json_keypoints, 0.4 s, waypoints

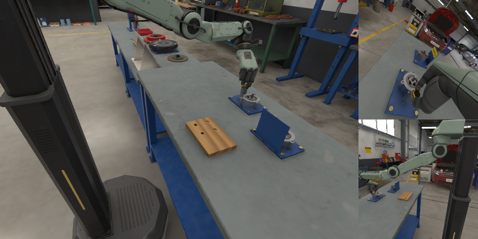R 752 7 97, 0 -1 -100, -29 -96 0, 9, tips 15 36 148, 22 74 150, 9 54 76, -14 52 67. Base. Camera 112 -688 518, 30 75 -60, 93 -36 1
{"arm": {"points": [751.9, 7.7, 216.6, 756.3, 20.9, 96.5, 747.9, -6.8, 96.7], "thumb": [15.1, 36.1, 148.0], "index": [21.6, 74.2, 150.3], "middle": [8.6, 54.2, 75.7], "ring": [-13.6, 51.6, 66.9]}, "base": [0.0, 0.0, 0.000]}

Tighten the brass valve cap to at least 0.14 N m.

{"arm": {"points": [750.5, 7.5, 229.1, 754.1, 23.2, 109.2, 748.0, -8.0, 109.1], "thumb": [14.8, 33.5, 148.2], "index": [21.4, 76.2, 150.1], "middle": [8.6, 54.2, 75.6], "ring": [-13.6, 51.1, 67.2]}, "base": [0.1, 0.0, 0.000]}
